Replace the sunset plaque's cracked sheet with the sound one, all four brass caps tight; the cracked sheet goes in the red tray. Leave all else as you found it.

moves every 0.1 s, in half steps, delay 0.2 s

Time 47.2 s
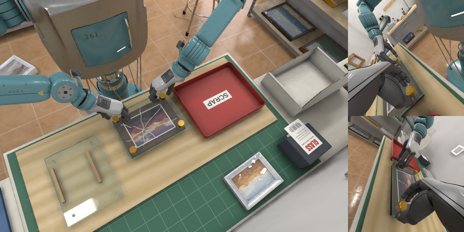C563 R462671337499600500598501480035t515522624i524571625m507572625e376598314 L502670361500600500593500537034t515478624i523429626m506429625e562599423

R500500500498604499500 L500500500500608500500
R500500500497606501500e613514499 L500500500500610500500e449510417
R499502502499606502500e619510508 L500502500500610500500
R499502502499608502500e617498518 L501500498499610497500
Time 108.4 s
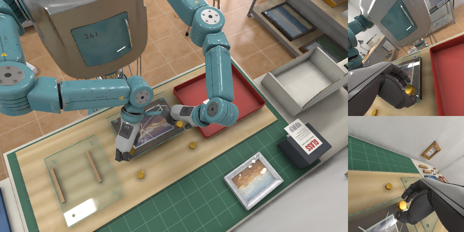C563 R477671309500600500456500410035t515522624i524572625m506572626e420603320 L519671333500600500593500462034t515478624i524429625m506429625e534615389

hold
Rt500505500i500495500m500495500 Lt500495500i500504500m500504500
hold
Rt500505500i500495500m500495500 Lt500495500i500505500m500504500
Rt500505500i500495500m500494500 Lt500496500i500505500m500504500
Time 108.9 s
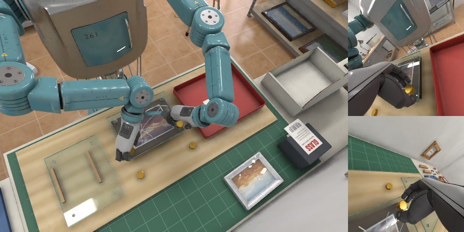C563 R478671309500600500456500410028t515525625i524568625m506568626e420603320 L519671333500600500593500462028t515475624i524432625m506432625e534615388

Rt500505500i500495500m500495500 Lt500496500i500505500m500504500
Rt500505500i500495500m500494500 Lt500496500i500505500m500504500
Rt500501500i500499500m500499500 Lt500496500i500499500m500499500
Rt500507498i499497499m500496498 L503500499t500498499i499502499m500501499
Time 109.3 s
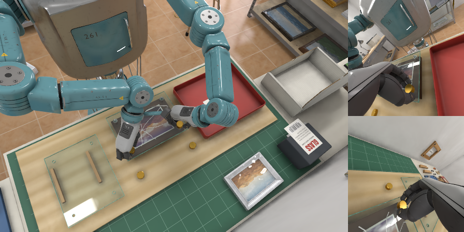C563 R477671309500600500456500410020t515529625i524564626m506564626e420603320 L518671333500600500593500462020t515471624i524436626m506435625e534615388

Rt501513496i499494498m500494497 Lt501492497i499505498m500504498
Rt501518494i498491497m500491496 Lt501486495i498510497m500509497
R500500500500486500500 L500498500501486498500t501486495
R500500500500460500500i499491497m500490496 L500498500501460498500t501487496e548494536
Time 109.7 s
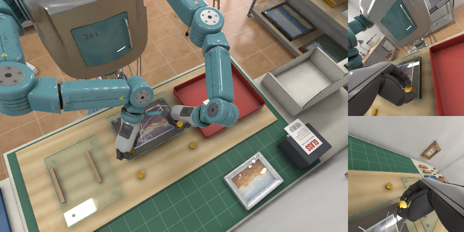C563 R478671309500600500456500410017t516530624i524563625m506563626e420603320 L519671333500600500593500462018t515469623i524436625m506435625e534615388

R500498500500432500500 L500498500498434499500
R500498500501410498500e429476478 L500496500498412499500
R500498500501398498500 L500496500499402502500
R497498501500396500500 L500496500499400502500
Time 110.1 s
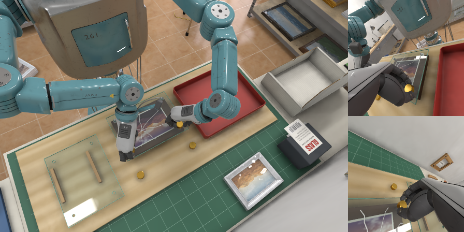C563 R478671309500600500498500400017t516530624i525562625m506563626e411600316 L519671333502600500600498504017t515469623i524437625m506436625e547614399

R497498501500396500500e412488488 L498498499499400502500e551470571
R500498500502396501500 L498496499497402501500
R500496500500404500500 L500496500497412501500e522438536
R500498500501420498500 L500498500499424502500
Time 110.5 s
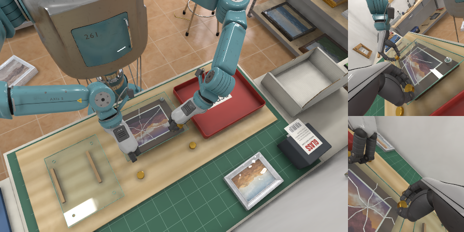C563 R477671309499600500567501426017t516531624i525562625m506563626e393597313 L519671333501600501573498568017t515469623i524437625m506436625e558608414

R500498500501430498500e479476503 L500498500499432502500
R500498500500434500500 L500498500499436502500e493456496
R500496500500438500500t500515496i498493498m499491496 L500498500500438500500
R501496498500440500500t500516495m499490496e492520497 L500498500500438500500
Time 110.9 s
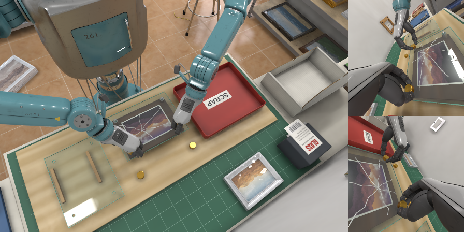C563 R477671309499600500596501471016t516531624i525561625m506563626e388593314 L518671333501600500531500595017t515469623i524437625m506436625e558597415

R503498499500438500500t499514496i498494498m500491496e488564492 L502498501500432500500
R500498500500432500500t499515495i498493498e493584493 L502498501499426502500
R497500501500424500500t499516495i499492498m500490496 L500500500498420499500
R496500502500414500500 L500500500498408499500e464508446
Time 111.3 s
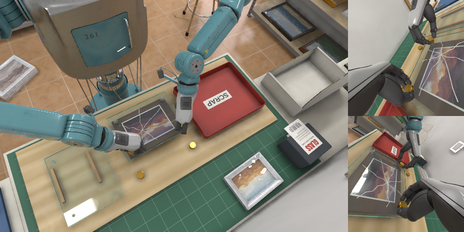C563 R478670308499600500599501516017t516531624i524562625m506563626e386603313 L518671333500600501483499599017t515469623i524437625m506436625e556598412

R498498503500406500500 L499498502500398500500
R499498502501402498500 L499498502500394500500
R499500502500398500500 L499500502500394500500e436518430
R499502502500396500500 L499500502498394499500
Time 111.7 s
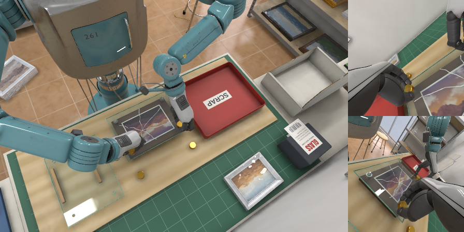C563 R477670308500600500569500572016t515531624i524561625m506563626e398613314 L518671333500600500424500565017t515469623i524437625m506436625e548600400

R499500502500402500500 L499500502499400497500
R499500502499436502500 L499500502501436498500e460514469
R499500502497474501500
R499500502497494501500 L499498502500496500500
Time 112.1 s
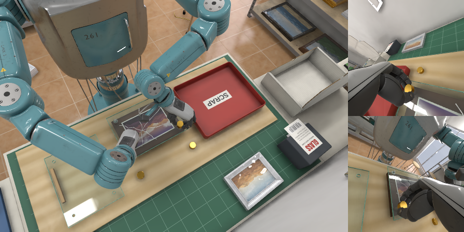C563 R477671308500600502513498599016t515530624i524560625m506562626e419614320 L518671333500600500400500505017t514469623i524437625m506436625e536605389

hold
hold
R500500500497504501500t500509498i499497499m500495498 L501498503500504500500t502493498i500504499m500504498
R503500499497510501500t499500500i500499500m500499500 L501498506500510500500t500499500i500500501m500501500
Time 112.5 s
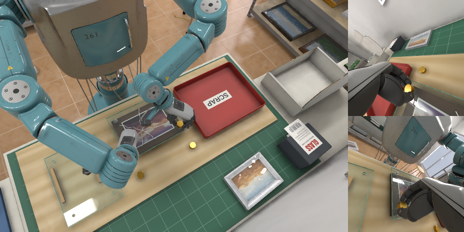C563 R477671309501600501510499599016t515530624i524560625m506562626e420614320 L518671333500600500400500503017t514469623i524437625m506436625e536605389

R503500499499532502500t500499500i500501500m500501500e465494484 L501498506500532500500t500501500i500499500m500499500
R502500501499556502500t500499500i500501500m500502500 L502498504500556500500t499501500i499499500m500498500
R500500500499580502500t500499500i500502500m500502500 L503498502500582500500t499502500i499499499m500497500e552478545
R500498500500594500500t500498500i500503500m500503500 L502498501500598500500t500502500i500498499m500497500
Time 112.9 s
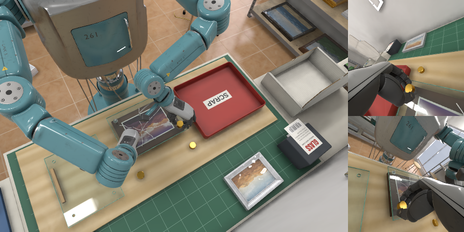C563 R478671309500600500532500595021t515527625i525562625m506564626e413614317 L518671334501600500403500525021t515471624i524435626m506435625e540603392

R500498500498598499500t501493500i500510500m500507500e395484482 L502500501500604500500t500506500i500494500m500495500e561480568
R500498500498598499500t501494500i499508500 L500500500501604503500
R500500500500596500500t500497500e428460494 L500500500501602503500e546488568
R500500500501592498500e453442498 L500500500500598500500
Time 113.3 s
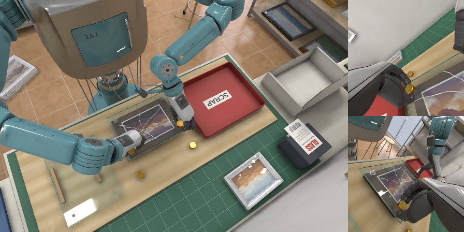C563 R478670309499600499585501553033t515522625i524570626m506570626e392610313 L518671334501600500444500583031t514476624i524430625m507430625e552599405

R500498500501580498500 L501498498500586500500
R500498500501568498500e497434505 L503498499501572503500
R500500500501562498500 L503500499501566503500e502478511
R499500502500562500500 L501500498500562500500
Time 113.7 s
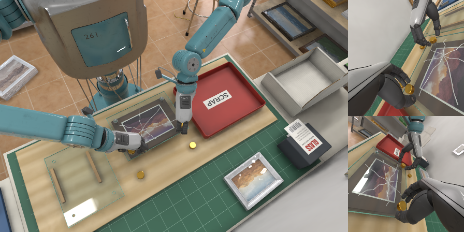C563 R478670309499600500600501498035t515522625i524571626m506571626e387598313 L518671334501600501504499600033t514477624i524429625m507429625e557596415

R499500502500562500500 L499500497500560500500
R501500498500566500500 L499500497500562500500e508542503
R501500498501574498500 L501500498500568500500e511580505
R503500499498580499500 L501500503500574500500
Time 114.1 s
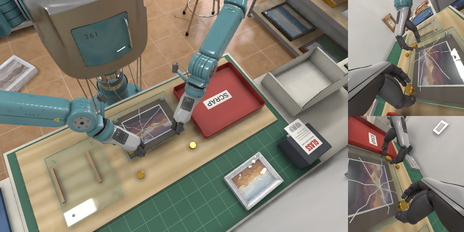C563 R477670309499600500589501455035t515522625i524571626m506571626e389594314 L518670333501600500546499589033t514477624i524429625m507429625e558597415

R502498501498588499500e556504503 L501500503500582500500
R500500500500596500500 L499500502499590502500
R500500500500602500500e587508513 L497500501499598502500
R502502501500606500500 L500502500500600500500
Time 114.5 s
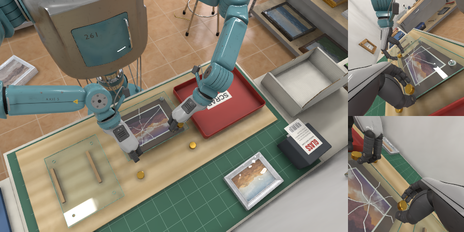C563 R478670309500600500545500411035t515522625i524571626m506571626e399596314 L519670334501600500587499549033t514477624i524429625m507429625e556610411

R502502501500606500500e592520524 L501502498501602498500
R500502500500606500500 L501502498501604498500
R500500500499580502500 L500500500501580498500
R499502502501538503500 L500500500501538498500
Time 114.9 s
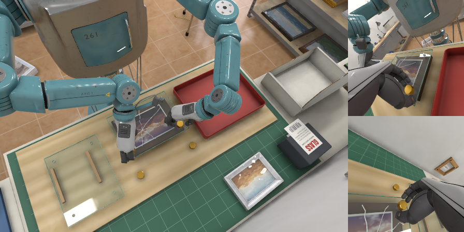C563 R478670309501600500471500404035t515522625i524571626m506571626e417600319 L519671333500600500598500478033t514477624i524429625m507429625e541614394

L502500501499510497500
R501500503500500500500
R500500500
Rt500506500i500496500m500495500 Lt501498501i500504500m500503501
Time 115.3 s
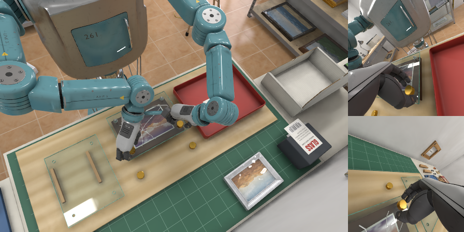C563 R478671309500600500455500410035t515522625i524571626m506571626e421602320 L519671334500600500592500462033t514477624i524429625m507429625e536614390

Rt500508500i500495500m500494500 Lt501496501i500505500m500504501
Ri500494500m500494500 Li500505500m500505500
Rt500506500i500494500m500493500 Lt500495500i500506500m500506500
Rt500505500i500494500m500494500 Lt500494500i500505500m500506500
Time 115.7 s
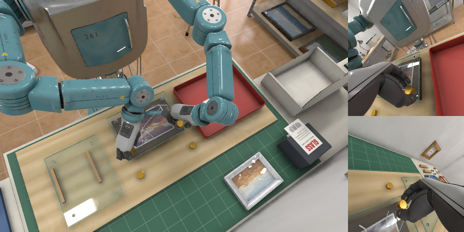C563 R478671309500600500456500410023t515528625i524567626m506566626e421602320 L519671334500600500592500462026t515474625i524433626m507433626e536614390

Rt500501499i500498499m500498499 Lt500494500i500506500m500506500
Rt501508498i499496499m500496498 Lt500500499i500506500m500501500
Rt501514495i499494497m500494496 Lt500497499i500501500m500503499
Rt502518494i499491497m500491496 Lt500490497i499503498m500506497
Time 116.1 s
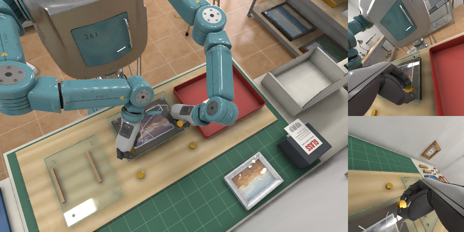C563 R478671309500600500456500410019t515530625i524565626m506563626e420602320 L519671334500600500592500462019t515472625i524439626m507437626e536614390

Lt501483495i499506497m499508496
R500498500500494500500 L500500500500494500500t502480494i499508497m499510496
R500498500500472500500e481486492 L500498500500472500500
R500498500498444499500i498491498 L500498500500444500500e558496547
R500496500498418499500t501511497i498494499m500494498 L500498500500420500500t501482495
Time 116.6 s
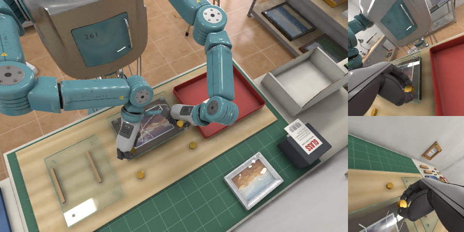C563 R478671309500600500463500407017t515532624i525564625m506563625e419601319 L519671334501600500595499470016t515470624i524439625m506438626e538614391

R498496499500402500500t501512496i498492498m500493497e421478478 L498498499498404499500
R498496499500396500500t500511497i499492498 L498496499498400499500
R500498500501394498500t500513496i499491497e410486485 L498496499499402502500e553474572
R500498500503396499500t500515495i499490497m499492497 L499498497499404502500
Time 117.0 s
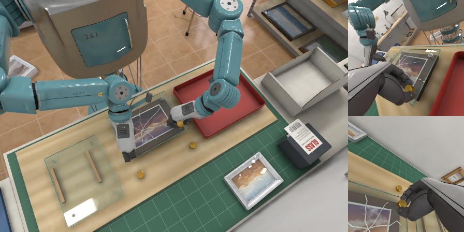C563 R477671309500600500528500404017t516532624i524565626m507563625e404597315 L519671334502600500595498532016t515469625i524439625m506438626e553612407

R500496500502400501500t500516495i498490497 L499498497497408501500e524442540
R502496501500414500500 L499498497497420501500
R502496501501428498500e470484502 L501498498499432502500
R502498501501434498500e491470506 L501498498499436502500e494446498
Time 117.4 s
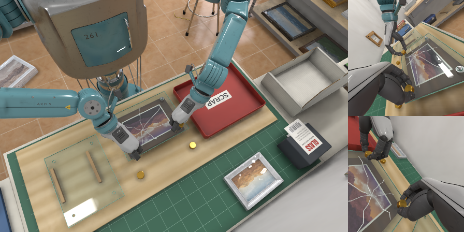C563 R477670309499600500583501445016t516532624i524564625m506563625e390595313 L518671333502600500556499583016t515469625i524439625m506438626e559602416

R502498501500438500500t501510497i499493498m500494498 L500498500499438502500
R502496501498442499500t501511497 L500498500500440500500
R502498501498444499500e487538494 L501500498500440500500
R502498501500438500500t500511497e485578490 L501498498498434499500
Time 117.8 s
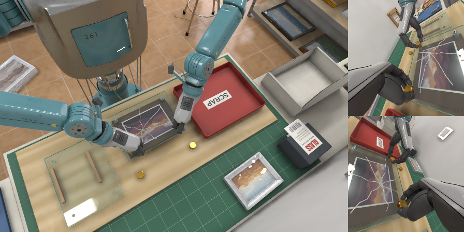C563 R477670309499600500599501486017t515532624i524564625m506563626e388591314 L518671333501600501516499599016t515469625i524439625m506437626e557595415

R499498502502430501500e495588492 L500498500497426501500
R498498503500422500500t500512496 L500498500497416501500e473508457
R498500503500414500500t500514496i499492498m500494497 L500500500500406500500
R499498502501404498500t501516495i499491497m500493496 L500500500500398500500e450506434
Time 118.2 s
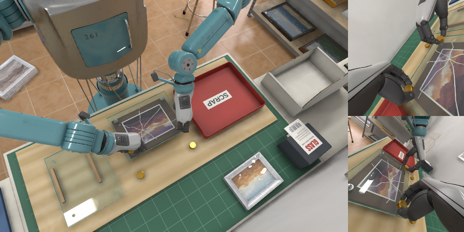C563 R477670308499600500594501534017t515531624i524564625m506562626e388607313 L518671333500600500464500593016t515469625i524439625m506437626e554597409

R499500502501400498500m500492496 L500500500500394500500
R499500502500398500500t501516495m500492497 L502500501498392499500
R497500501499396502500 L500500500499392497500e433524438
R497500501499408502500 L499500502501410498500
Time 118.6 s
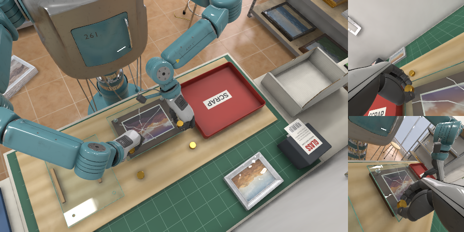C563 R477670309500600500550499587016t515532624i524564625m506562625e405613315 L518671333500600500410500544016t515469625i524439625m506437626e543601395

R497498501499448502500 L499500502501450498500
R497498501497482501500t501515496i498492498m500494498 L501500503500484500500
Rt501513496i498493498
Rt500512496m500495498 Lt502483494i498509497
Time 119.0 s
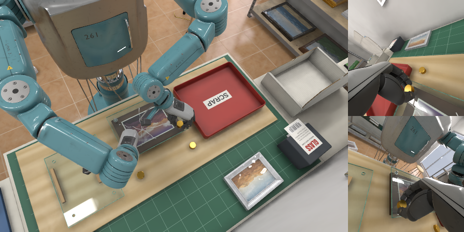C563 R477671309500600501510499599016t515532624i524564625m506562625e420614320 L518671333500600500400500503016t515469625i524439625m506437626e535604389

Rt501511497i499494498 Lt502485496i498507498m500509497
R498498499499504502500t500505499i500497499m500498499 L501500503500504500500t501494498i499503499m500504498
R497500501500508500500t500499500i501500500m500501500 L501500503500508500500t499500500i500499500m500499500
R496500502500526500500t500499500i500501500e463494483 L501500503500528500500t499501500
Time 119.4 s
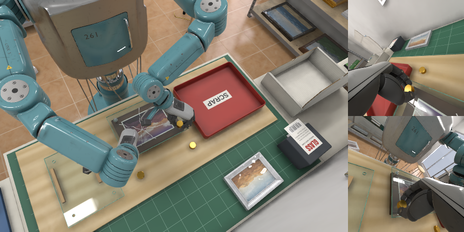C563 R477670309500600500511500599017t515531624i524564625m506563626e420614320 L518671333500600500400500503017t516470625i524439625m506437626e536604389

R497500501500552500500t500498500i500502500m500502500 L499500502500552500500t499501500i500498500m500498500
R499498502500576500500t501498500i500503500m500502500 L501498503500578500500t499502500i500498500m500498500e546476539
R501498503500592500500t501496500i500505500m500504500 L502498501500596500500t499504500i500496500m500495500
R502498501500600500500t501493500i500506500m500507499e395484482 L502500501502604501500t500508500i500492500m500492500e561478564
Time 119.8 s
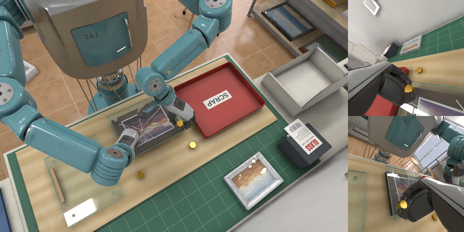C563 R477671309500600499543501590022t515529624i524567625m506566626e408613316 L518671333501600500407501536022t515472625i524436626m506435626e542601394

R502498501501600498500i500503500 L502500501502606501500t500506500i500493500m500494500
R502498501501594498500m501503500 L500498500500602500500t500503500e553486570
R500498500499590497500t500499500e448446500 L500498500500598500500
R500498500499580497500 L501498498499588502500m500500499
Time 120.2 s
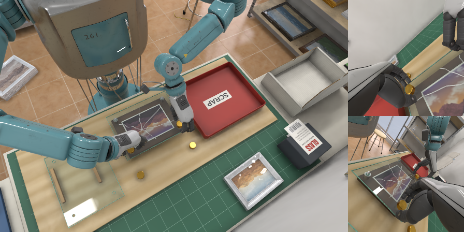C563 R477670309499600500591501542034t515522624i524571625m506572625e389608313 L518671333501600501457500590035t515478625i524429625m506428626e553598407

R499500502501570498500e492434505 L501500498501574503500
R502500501503564499500e510434507 L501500498502566501500e505478515
R499498502503562499500 L500498500500562500500
R499500502501560498500 L501498498500560500500
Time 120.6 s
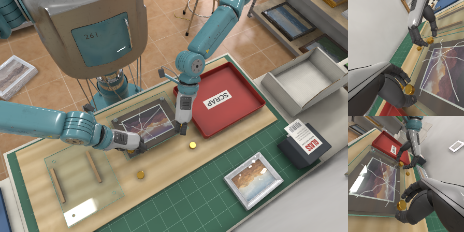C563 R477670309499600500600501490034t515522624i524571625m507572626e387595314 L518671333501600501512499599035t515478625i524428625m506428625e557595414

R500500500500562500500 L501500498500558500500
R501500498500568500500 L499500497500564500500e511566505
R501498498498576499500 L500502500500572500500e509590504
R503500499498584499500e549506501 L502502504502578501500
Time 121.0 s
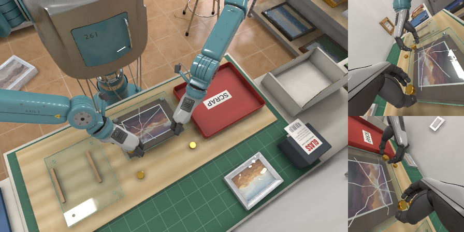C563 R477670309499600500585501448034t515522624i524571625m507572626e389594314 L518670333501600500553499585035t515478625i524428625m506428625e558599415

R502500501500594500500 L499500502500586500500
R500500500500602500500e580508509 L497500501500594500500
R500502500500606500500 L500502500500600500500
R502500501500606500500e591516521 L501500498500602500500
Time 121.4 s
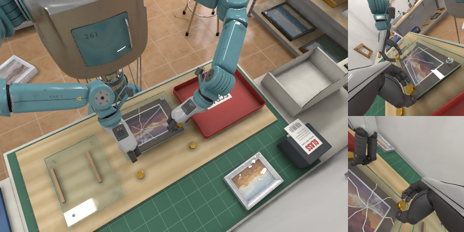C563 R477670309500600500535500406034t515522624i524571625m507572626e402596315 L518671333501600500592499540035t515478625i524428625m506428625e554611408

R502502501500606500500 L501502498500604500500
R501502503500594500500 L500502500500592500500
R499502502500554500500 L499500502501556498500
R499500502499518502500
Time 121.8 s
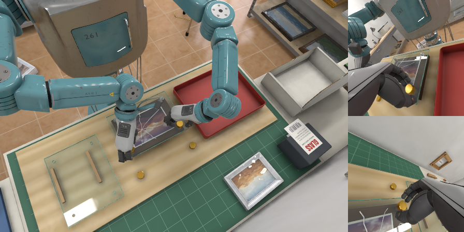C563 R477670309501600500463500407034t515522624i524571625m507572626e418601319 L518671333499600500595501470035t515478625i524428625m506428625e538615391

R500500500
hold
hold
hold
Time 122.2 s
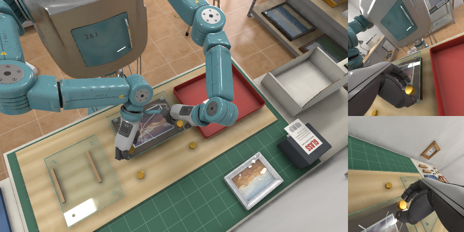C563 R477670310500600500455500411034t515522624i524571625m507572626e420602320 L518671333500600500592500462035t515478625i524428625m506428625e535614389

Rt500504500i500496500m500495500 Lt500494500i499504500m500504500
Rt500506500i500495500m500494500 Lt500493500i499505500m500505500
Ri500495500m500494500 Li500505500
Rt500505500i500495500m500494500 Lt500494500i500505500m500505500
Rt500504500i500495500m500494500 Lt500495500i500505500m500505500
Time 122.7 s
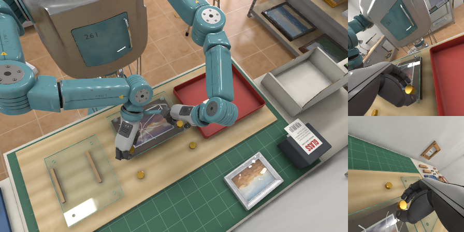C563 R477671309500600500456500410026t515526624i524567625m507567626e420602320 L518671333500600500592500462026t515473625i524432626m506432625e535614389

Rt500504500i500495500m500494500 Lt500499499i500505500m500505500
Rt500501500i499499500m500498499 Li500501500m500502500
Rt500508498i499497499m499495498 Lt501492498i500503499m500502499
Rt501515495i499494497m499493496 Lt501484496i499505498m500504498
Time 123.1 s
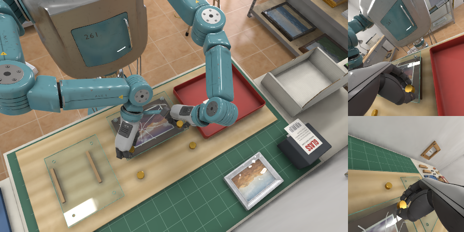C563 R477670309500600500456500410020t516528625i524563626m507563626e420602320 L518671333501600500592500462021t515472624i524436626m506436626e535614389

Rt501518494i499492497m499491496 Lt502479494i499508497m500507497
R500500500500492500500 L500500500500492500500t502481494i498508497
R500498500500468500500t500514496e478484493 L500500500500468500500e534494524
R498496499501442498500t500511497i499494499m500493498 L500498500500442500500i498508498
R498496499501418498500 L497498501498418499500i499509498m499507497
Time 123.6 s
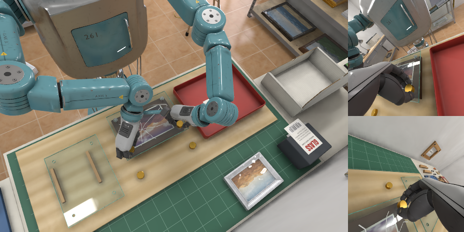C563 R477671309500600500460500408017t516531624i524563625m506562626e419601319 L519671333501600500594499467017t515469624i524437625m507437625e538614391

R498498499500402500500t500512496m500492497e423478479 L497498501498404499500
R498498499500394500500t500515496i498493498 L497496501499400502500e568482582
R498498499500394500500t500517495i498492497m500491496 L498498499499402502500
R501498498500396500500i498491497 L497498498497404501500
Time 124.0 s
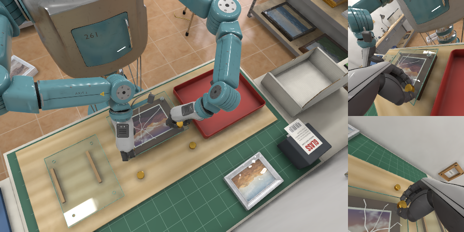C563 R477670309500600500520500402017t516530624i524562626m506562626e403596315 L519671333502600500597498526017t515468624i524437625m506437625e553612407

R501498498500402500500t500517495e433490497 L497498498497410501500e524442537
R501496498501416498500 L498498496499422502500
R501498498503428499500 L499498497499432502500
R501498498503436499500e492472505 L498498499499438502500e491444496
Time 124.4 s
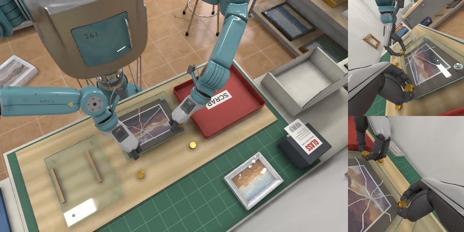C563 R477670309499600500580500440017t516530624i524562625m506562626e389594314 L519671333502600500560499580017t515469624i525437625m506437625e558602415

R501496498500440500500 L498498499499440502500
R501496498498442499500e494510498 L498498499499440502500
R503498499498442499500e484552492 L499498497500440500500
R501498498500438500500e485582490 L499498497500432500500
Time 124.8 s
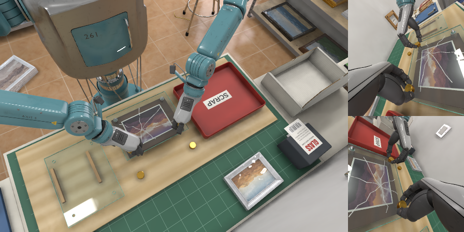C563 R477670309499600500598501482017t516530624i524562625m506561626e388592314 L518671333501600500520499598016t514468624i525437625m506437625e557594414

R500498500500430500500e499588494 L499498497498424499500
R500498500500422500500 L500498500498414499500
R499498502501412498500 L500498500500404500500t504483495i498509497e458510440
R499500502501404498500 L500500500500396500500
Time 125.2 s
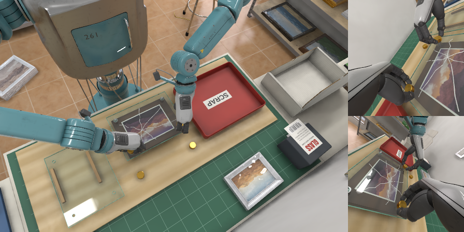C563 R477670309499600500596501528017t516530624i524562625m506561626e388608313 L518671333500600500471500596016t514468624i525437625m506437625e554596409

R498500499500398500500t499517494 L501500498500392500500e439512429
R500500500500396500500 L500498500499392497500
R498500499498396499500 L500498500499394497500
R498502499500414500500 L499502502500414500500e445524452
